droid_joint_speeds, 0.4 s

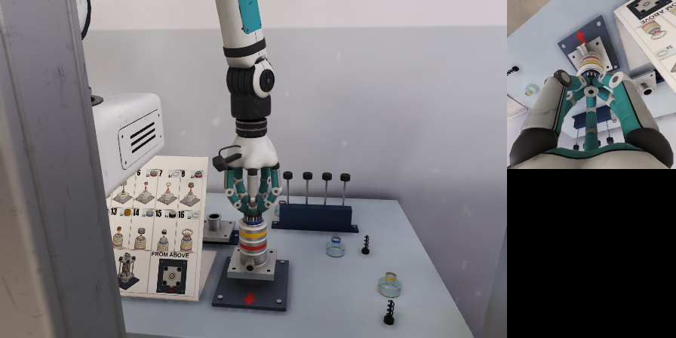R joints 33 35 130 0 15 -41, 378 -203 189, 0 0 -100, 99 13 0, 17, tips 0 -17 145, 16 -5 145, 10 13 145, -10 13 145, -17 -6 145. Torso joints 936. Base. Camera -326 -287 520, 94 11 -34, 11 -99 -1

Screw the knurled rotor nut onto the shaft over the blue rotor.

[-0.01, 0.00, 0.00, -0.04, 0.00, 2.04, 0.98, 0.000, 0.000, 0.000, 0.000, 0.000, 0.000, 0.000, 0.000, 0.000, 0.000, 0.000, 0.000, 0.000, 0.000, 0.000, 0.000, 0.000, 0.000, 0.000]
